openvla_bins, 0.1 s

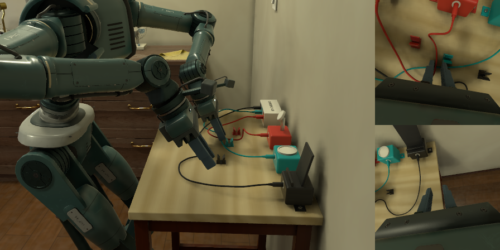R 42 67 791, 54 78 32, 0 38 -93, 26. L 102 28 1174, 42 86 31, -9 38 -92, 18. Base. Camera 496, -2 -93 -38

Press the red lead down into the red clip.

128 128 128 128 128 128 61 128 128 128 128 128 128 0 128 128 128
